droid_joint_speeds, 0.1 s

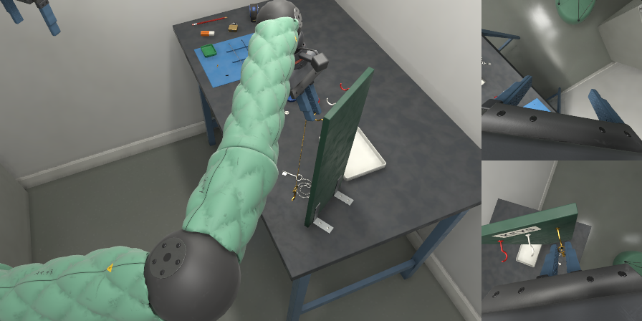R joints -35 121 38 87 89 -103 -66, 745 -696 437, -9 -46 -88, -98 20 0, 15. L joints 127 25 -93 99 -55 97 -104, 641 -36 551, 0 0 -100, 0 100 0, 110. Torso joints 680. Camera 161 -852 1063, 51 31 -80, 45 -89 -5

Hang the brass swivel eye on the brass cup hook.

[0.06, 0.22, -0.35, 0.16, -0.37, -0.03, 0.14, 0.93, 0.00, 0.00, 0.00, 0.00, 0.00, 0.00, 0.00, 0.00, -0.001]
